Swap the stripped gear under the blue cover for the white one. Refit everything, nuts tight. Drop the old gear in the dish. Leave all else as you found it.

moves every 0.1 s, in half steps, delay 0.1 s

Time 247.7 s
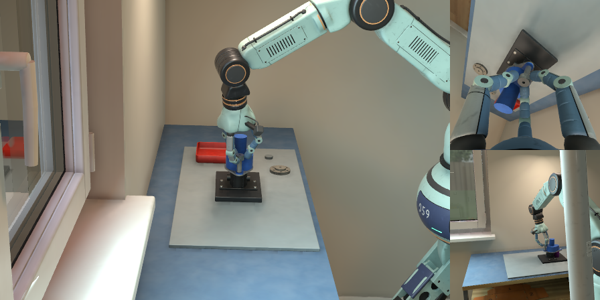C520 R514664695508597525403513480023t500478646i517509646m484509647e586565689

R504498499500384500500t500504500i496498500
R504500502500394500500t500504500
R504500502500430500500t500504500i499500500m500501499
R501500502500482500500t500502499i497497498m504498498
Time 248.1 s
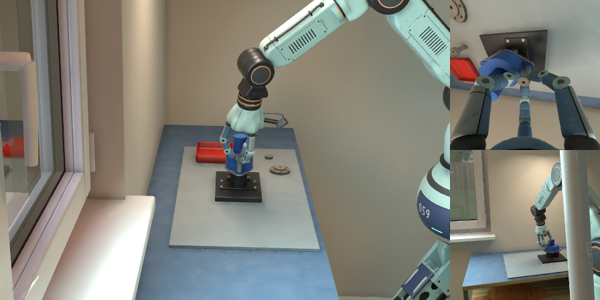C520 R514664695485597521455512411019t500481646i515510647m486508647e596555690

R497500499500544500500t500504498i493494496m510495495
R496500498500592500500t500507496i489492494m513493493
R494500499500612500500m511493494
R496500501500618500500
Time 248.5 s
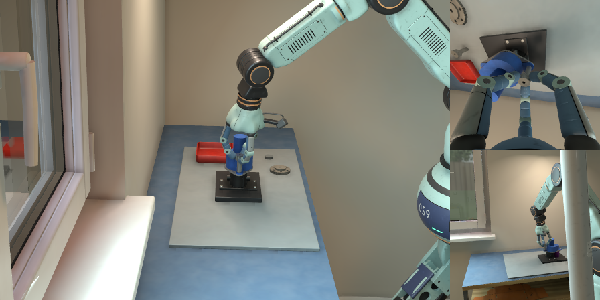C520 R514664695495597525424512436016t500482646i514508646m488508646e590561689

R497500502500618500500i490495495m509493495
R498500501500608500500t500505498i492496497m507495497
R500500500500568500500t500502499i497499499m502498499
R500500500500516500500t500499500i501500500m500501500
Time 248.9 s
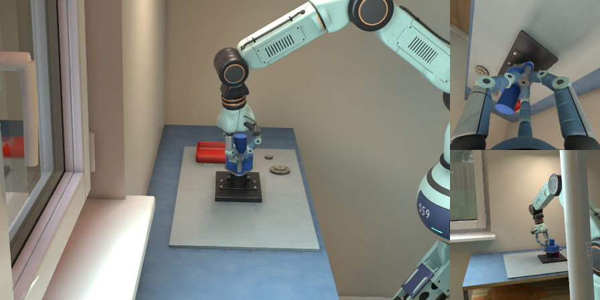C520 R514664696513597522401513504017t500482646i513509646m487508646e584568690

R503500498500456500500t500497500i503501500m498502500
R503500498500408500500t500496500i504501500m497502500
R503498498500388500500m498501499
R504498499500384500500t500504501i497497500m503498500
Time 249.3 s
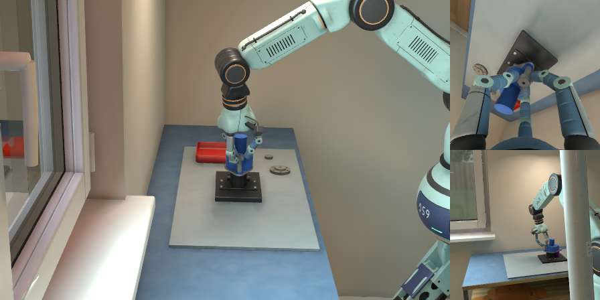C520 R514664695505597525405513471024t500479646i517510646m484510647e588563689

R506500501500384500500t500504500i496498500
R506500501500392500500t500504500i496498500
R503498501500432500500i499498499m501499499
R500500500500480500500t500504498i495495497m506497497
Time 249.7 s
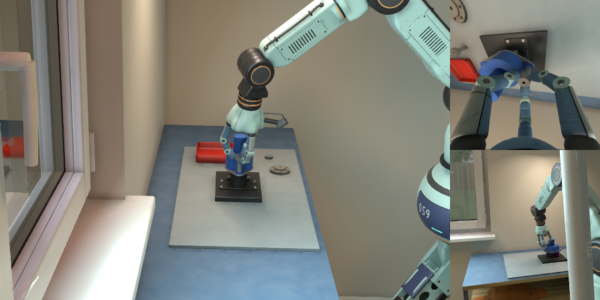C520 R514664695487597522449512415019t500481647i515510647m486508647e595556690

R497502499500542500500t500507497i491492495m510494494
R494500499500592500500t500506498i493494496m508496496
R494500499500614500500t500506498i492495496m507495496
R496500501500616500500t500507497i491496495m507494496
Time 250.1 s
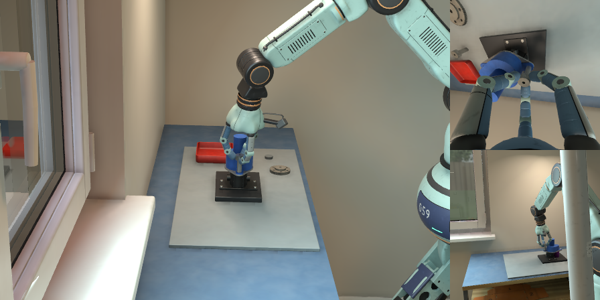C520 R514664695495597525424512436017t500482647i515507646m488508646e590561689

R497500502500618500500t500508496i490495495m508494495
R498500501500608500500t500506497i492496496m506495496
R498498501500568500500t500502499i497499499m502498499
R500498500500518500500t500498500i501500500m499500500
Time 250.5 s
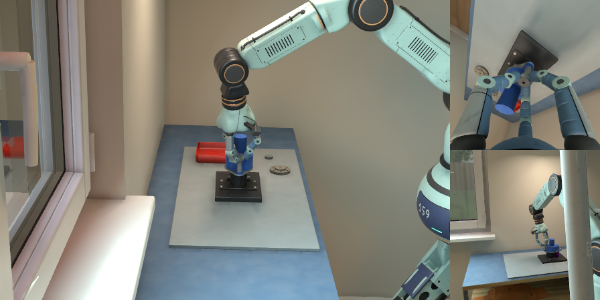C520 R514664696515597521401513511017t500482646i514508646m488509646e583569690

R503500498500456500500t500496500i503501500m497501500
R505500497500408500500t500495500i504502500m496502500
R503498498500388500500t500497500
R504498499500384500500t500504500i496499500m503497500
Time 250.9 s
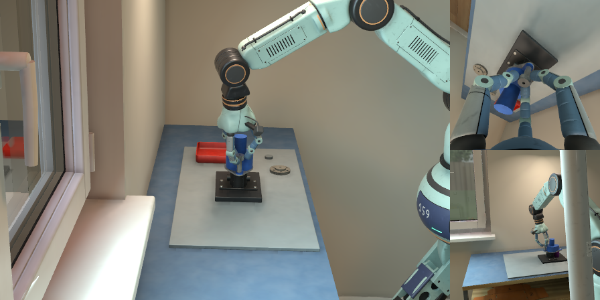C520 R514664695505597525405513471025t500478646i518509646m484510646e588563689

R506500501500382500500t500505500i496498500m503497500
R506500501500392500500i496498500m503497500
R503500501500430500500t500505500i501500500m500500501
R500500500500482500500t500503499i496498498m505499498
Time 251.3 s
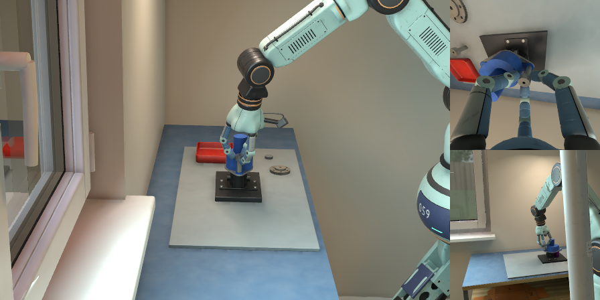C520 R514664696485597521456512411020t500481647i515509647m485508647e596555690

R496500498500544500500t500505497i492495496m510496495
R495500496500592500500m510496495
R494500499500614500500i491496496
R496500501500618500500t500507497i490498496m509496495
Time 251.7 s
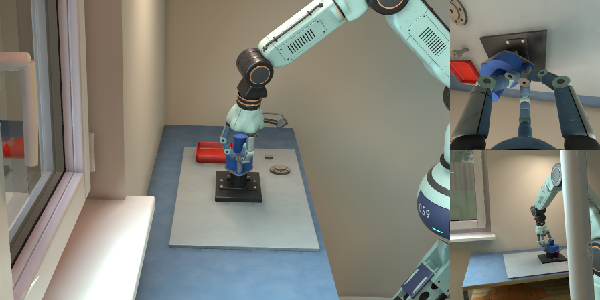C520 R514664695492597524432512428018t500482646i515507646m487508646e593559689

R496500501501616502500m510495495
R496500501503610501500t500508497i489497495
R497500499500568500500
R499500498500526500500m511494494
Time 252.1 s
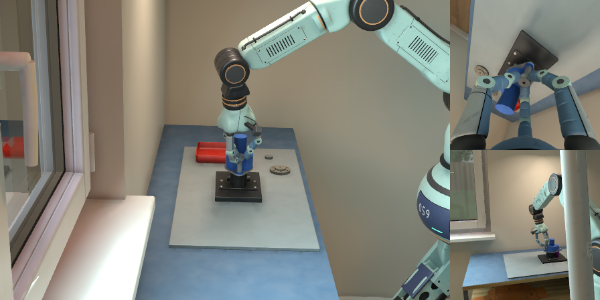C520 R514664696515596522401513511017t500482646i515507646m486507646e583569690

R500498500500504500500
hold
hold
Rt500504498i495498498m506497497
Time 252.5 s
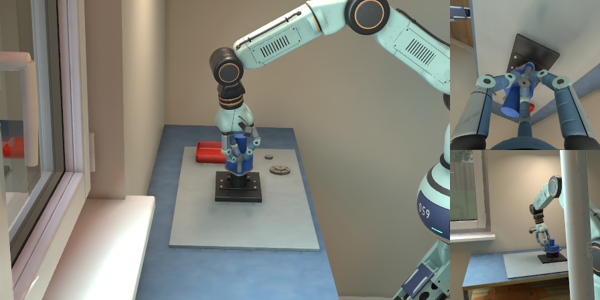C520 R514664696516597521402513515017t500483646i514508646m486507646e583569690

R499500498500490500500t500501500i499500500m500500501
R501500497500452500500t500498500i502501500m498501500
R503500498500408500500t500496500i504502500m497502500
R504500499500388500500m497503499
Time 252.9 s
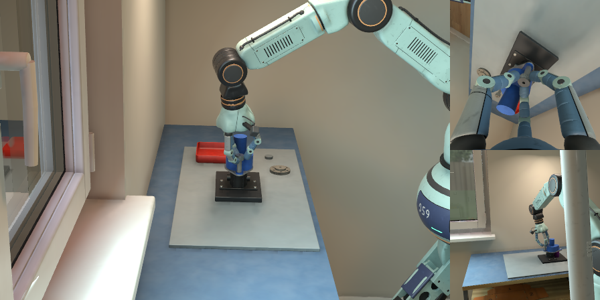C520 R514664695508597525403513480022t500480646i516509646m484508647e586565689

R504498499500384500500t500505500i497498501m504499500
R504498499500384500500t500504500i497499500
R506500501500394500500t500505500i496498500
R503500501500434500500t500502499i498499499m502499499
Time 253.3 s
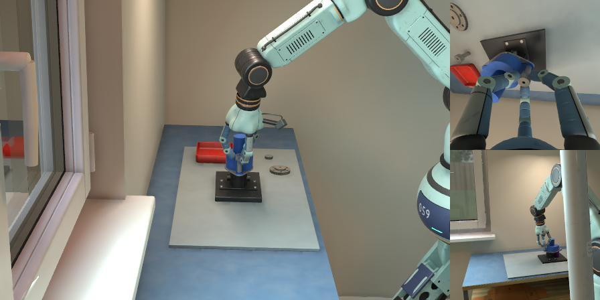C520 R514664695486597522450512414019t500482647i515509647m485508647e595556690

R500500500502482499500t500505498i494495497m506497496
R497500499500542500500t500507497i491493495m510495494
R496500498500592500500t500505497i494494496m507496496
R494500499500614500500t500506497i493495496
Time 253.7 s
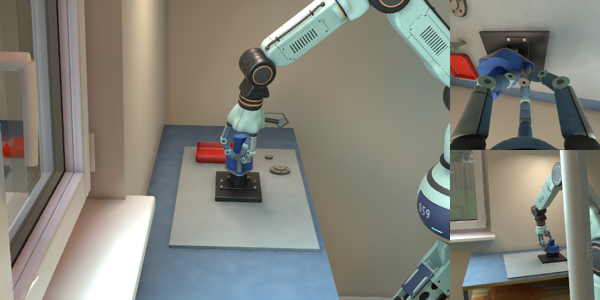C520 R514664695489597523439512421017t500483647i514508646m487508646e594557690

R496500501500618500500t500507497i492495496m507495496
R497500502500616500500t500508496i491495495m508494495
R498500501500606500500t500506497i493496496m507496496
R497498499500566500500t500502499i498498499m502498499
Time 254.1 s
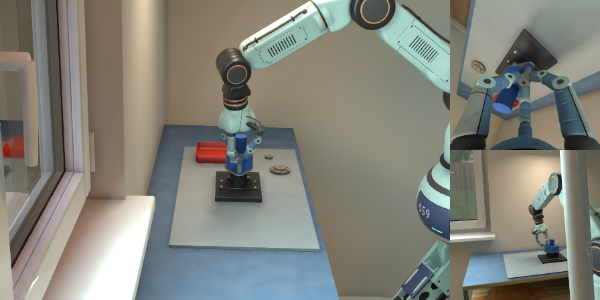C520 R514664696514597522401513504017t500483646i514508646m487508646e584568690

R500498500500518500500t500498500i501500500m499500500
R503500498501458502500t500496500i503501500m497501500
R505500497500408500500t500495500i504502500m496502500
R505498497500388500500t500497500
